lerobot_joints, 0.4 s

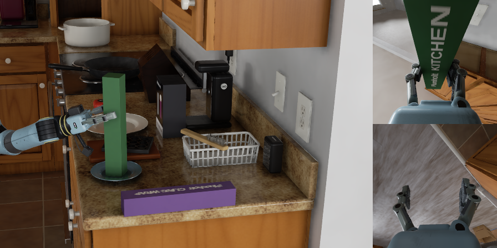R joints 28 0 84 0 -109 0, 515 -241 802, 0 0 -100, 0 100 0, 104. L joints -3 17 122 -64 -26 72, 532 365 1112, 89 29 34, -31 95 0, 48. Torso joints 449. Camera 1584 -950 1676, -50 80 -34, 85 53 2
{"right_j1.pos": 27.8, "right_j2.pos": 0.0, "right_j3.pos": 83.6, "right_j4.pos": 0.0, "right_j5.pos": -109.3, "right_j6.pos": 0.0, "right_grip.pos": 100, "left_j1.pos": -2.8, "left_j2.pos": 16.9, "left_j3.pos": 122.1, "left_j4.pos": -64.3, "left_j5.pos": -26.1, "left_j6.pos": 71.9, "left_grip.pos": 46, "t1.pos": 448.9}

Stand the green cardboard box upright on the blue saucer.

{"right_j1.pos": 27.8, "right_j2.pos": 0.0, "right_j3.pos": 83.6, "right_j4.pos": 0.0, "right_j5.pos": -109.3, "right_j6.pos": 0.0, "right_grip.pos": 100, "left_j1.pos": -2.9, "left_j2.pos": 17.0, "left_j3.pos": 122.4, "left_j4.pos": -63.2, "left_j5.pos": -26.4, "left_j6.pos": 71.2, "left_grip.pos": 83, "t1.pos": 448.8}
